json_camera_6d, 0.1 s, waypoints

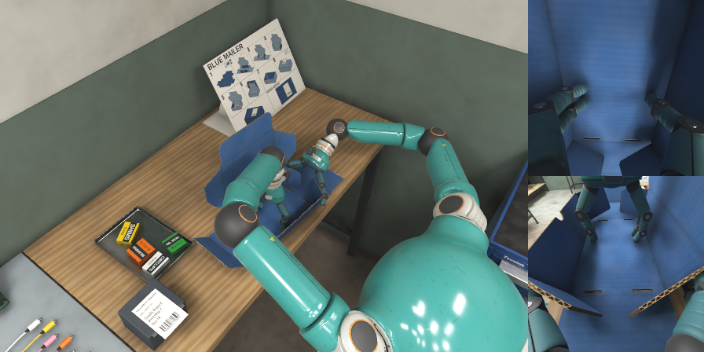R 98 43 1379, -58 81 -8, -75 -49 45, 126, tips 0 -98 128, 12 101 129, -12 94 134. L 20 118 1329, 0 69 72, 74 49 -47, 81, tips 0 50 145, 12 -48 146, -12 -48 146. Base. Camera 1053, 0 -70 -72
{"right": {"position": [0.098, 0.043, 1.379], "rotation": [-0.330, -0.321, -0.887, -0.746, -0.488, 0.454], "gripper": 0.126, "thumb": [0.000, -0.098, 0.128], "index": [0.012, 0.101, 0.129], "middle": [-0.012, 0.094, 0.134]}, "left": {"position": [0.020, 0.118, 1.329], "rotation": [0.676, -0.530, 0.511, 0.737, 0.490, -0.467], "gripper": 0.081, "thumb": [0.000, 0.050, 0.145], "index": [0.012, -0.048, 0.146], "middle": [-0.012, -0.048, 0.146]}, "base": [0.000, 0.000, 0.000]}

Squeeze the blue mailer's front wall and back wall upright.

{"right": {"position": [0.098, 0.039, 1.377], "rotation": [-0.309, -0.348, -0.885, -0.744, -0.491, 0.453], "gripper": 0.126, "thumb": [0.000, -0.096, 0.130], "index": [0.012, 0.098, 0.131], "middle": [-0.012, 0.092, 0.135]}, "left": {"position": [0.019, 0.124, 1.336], "rotation": [0.680, -0.528, 0.510, 0.733, 0.476, -0.485], "gripper": 0.084, "thumb": [0.000, 0.049, 0.145], "index": [0.012, -0.051, 0.147], "middle": [-0.012, -0.051, 0.147]}, "base": [0.000, 0.000, 0.001]}
